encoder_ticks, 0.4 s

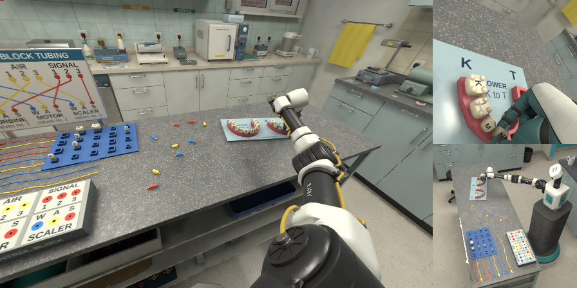R joints 31 71 49 35 -68 33, 324 -849 928, -9 -3 -100, 34 -94 0, 3, tips 16 32 124, 17 57 125, 7 45 63, -10 43 56, -22 42 50. Torso joints 276. Base. Head -46 35. Camera 97 -70 1385, 51 -58 -63, -71 -70 6
2398,2855,2607,2451,1270,2422,3,16,32,124,17,57,125,7,45,63,-10,43,56,-22,42,50,276,0,0,2048,1527,2451

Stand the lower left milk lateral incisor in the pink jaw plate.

2401,2848,2598,2445,1278,2419,0,18,48,120,19,43,120,6,45,63,-10,43,56,-21,42,51,276,0,0,2048,1527,2451
